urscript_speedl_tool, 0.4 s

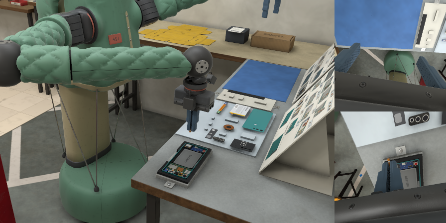R 93 529 919, 0 100 0, 89 0 -46, 3. L 433 283 1446, 0 100 0, -60 0 -80, 110. Camera 600, 2 46 89, 100 -3 0

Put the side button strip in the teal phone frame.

speedl(in_tool([-0.198, 0.115, 0.031, 0.00, 0.00, 0.00]), a=5) # right
rq_move(243) # right
speedl(in_tool([0.000, 0.001, 0.000, 0.00, 0.00, 0.00]), a=5) # left
rq_move(0) # left
